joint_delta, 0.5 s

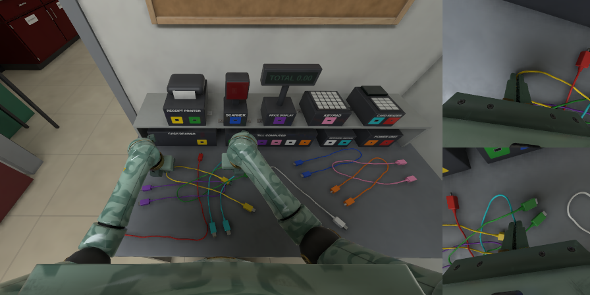R joints 22 0 -35 94 42 -119 75, 448 -57 54, 26 0 -97, 1 -100 0, 4. L joints 14 10 -13 97 43 -107 48, 462 224 20, 27 -1 -96, 0 -100 1, 4. Torso joints 400. Base. Head 0 53. Camera 120 0 628, 60 0 -80, 0 -100 0

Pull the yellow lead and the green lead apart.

R489498508511493490519502 L500504503500504501495502 B500500500
